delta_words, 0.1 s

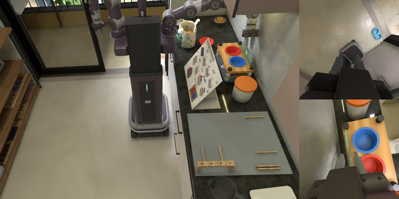R 660 1069 1352, 1 88 -47, -100 -1 -4, 30. L -454 1149 1675, 0 100 0, 75 0 67, 36. Base. Camera 1260, -3 77 64, 100 4 0

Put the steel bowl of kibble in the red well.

R left 9 up 20 near 32 cw 1 L right 0 tipaway 0
